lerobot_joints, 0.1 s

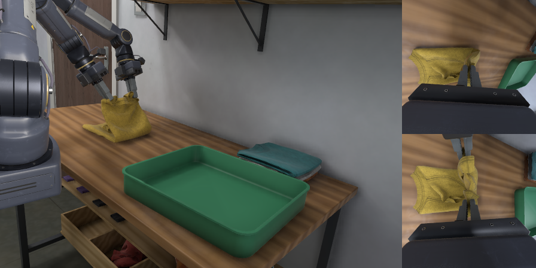R joints -77 64 -32 82 -20 56 49, 430 142 145, 47 -30 -83, 18 -89 42, 6. L joints 5 39 4 81 3 59 6, 546 166 141, 1 -42 -91, 18 -89 42, 6. Torso joints 507. Base. Camera -84 -913 392, 65 70 -30, 75 -66 8
{"right_j1.pos": -76.9, "right_j2.pos": 64.4, "right_j3.pos": -31.8, "right_j4.pos": 81.9, "right_j5.pos": -19.9, "right_j6.pos": 55.6, "right_j7.pos": 49.5, "right_grip.pos": 6, "left_j1.pos": 5.4, "left_j2.pos": 39.4, "left_j3.pos": 3.7, "left_j4.pos": 81.5, "left_j5.pos": 3.1, "left_j6.pos": 58.7, "left_j7.pos": 6.2, "left_grip.pos": 6, "t1.pos": 507.0, "forward.pos": 0.0, "left.pos": 0.0, "turn_left.pos": 0.0}

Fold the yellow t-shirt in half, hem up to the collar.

{"right_j1.pos": -77.4, "right_j2.pos": 69.0, "right_j3.pos": -31.1, "right_j4.pos": 76.8, "right_j5.pos": -19.5, "right_j6.pos": 58.9, "right_j7.pos": 50.5, "right_grip.pos": 5, "left_j1.pos": 9.8, "left_j2.pos": 39.4, "left_j3.pos": 4.8, "left_j4.pos": 82.5, "left_j5.pos": 4.8, "left_j6.pos": 57.5, "left_j7.pos": 1.4, "left_grip.pos": 6, "t1.pos": 507.0, "forward.pos": -0.1, "left.pos": 0.0, "turn_left.pos": 0.0}
